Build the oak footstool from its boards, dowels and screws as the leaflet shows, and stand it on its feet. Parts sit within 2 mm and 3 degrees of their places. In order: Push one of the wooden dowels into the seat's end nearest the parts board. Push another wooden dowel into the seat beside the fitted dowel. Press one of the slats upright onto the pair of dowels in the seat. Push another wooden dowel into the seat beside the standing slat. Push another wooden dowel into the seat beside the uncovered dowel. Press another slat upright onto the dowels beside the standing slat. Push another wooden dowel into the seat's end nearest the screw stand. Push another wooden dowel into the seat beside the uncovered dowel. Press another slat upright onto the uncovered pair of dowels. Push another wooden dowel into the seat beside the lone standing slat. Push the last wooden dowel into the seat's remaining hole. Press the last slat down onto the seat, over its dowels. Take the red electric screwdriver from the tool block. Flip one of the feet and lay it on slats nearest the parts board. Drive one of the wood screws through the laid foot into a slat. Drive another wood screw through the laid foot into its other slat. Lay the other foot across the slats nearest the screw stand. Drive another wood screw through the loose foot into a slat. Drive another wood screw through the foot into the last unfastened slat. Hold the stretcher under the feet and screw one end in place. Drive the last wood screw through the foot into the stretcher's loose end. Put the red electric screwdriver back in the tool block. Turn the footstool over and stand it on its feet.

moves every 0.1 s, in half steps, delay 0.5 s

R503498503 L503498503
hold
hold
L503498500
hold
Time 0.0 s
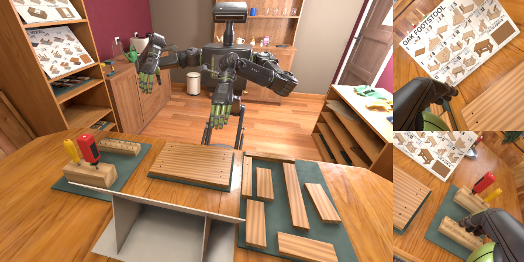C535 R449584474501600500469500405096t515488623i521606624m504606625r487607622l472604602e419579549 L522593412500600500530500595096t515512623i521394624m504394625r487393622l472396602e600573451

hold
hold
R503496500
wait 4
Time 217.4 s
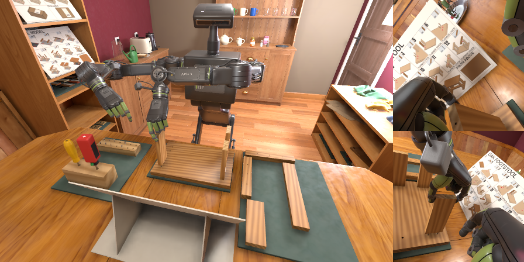C535 R427596420528595511563490423045t515506621i515589623m507543574r490540566l479539559e392572504 L464604401514599497524500597036t515488625i515419626m506455563r490457556l478459551e541552419

L503498500
hold
hold
L504498501
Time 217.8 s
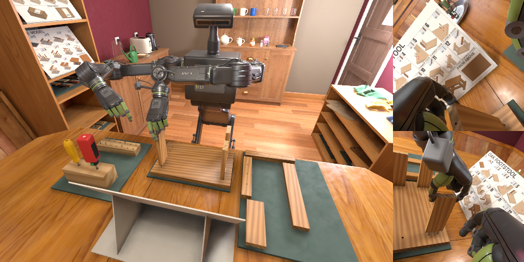C535 R427596420528596510563490423045t515506621i515589623m507543574r490540566l479539559e391572504 L464603401514599497524500597036t515488625i515419626m506455563r490457556l478459551e541552419

L504502501
L501504501
L501506501
L501506501e496516499
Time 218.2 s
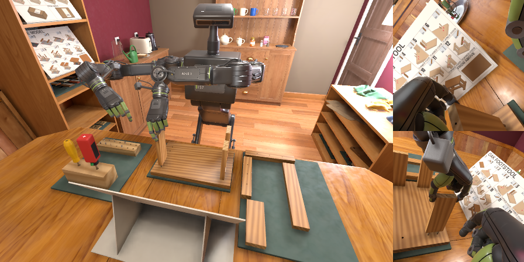C535 R427596420528596510563490423045t515506621i515589623m507543574r490540566l479539559e391572504 L464604401514599497524500597036t515488625i515419626m506455563r490457556l478459551e541552419

L500508503499500499500e489520500
L497512506498500496500e482518505
L499514507e486516503
L502512504500500497500
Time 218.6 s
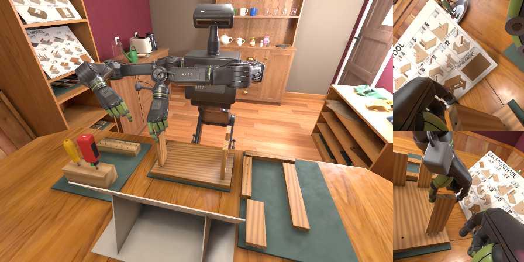C535 R427596420528596510563490423045t515506621i515589623m507543574r490540566l479539559e391572504 L464604401514599497524500597036t515488625i515419626m506455563r490457556l478459551e541553419

L503508503
hold
hold
L503498503500500500500
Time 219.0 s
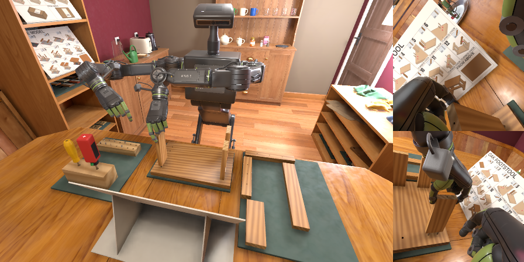C535 R427596420528596510563490423045t515506621i515589623m507543574r490540566l479539559e392572504 L463606401515599496524501597035t514488625i515419626m506455563r490457556l478459551e539556419

L503492503499500501500
hold
L501494501
hold
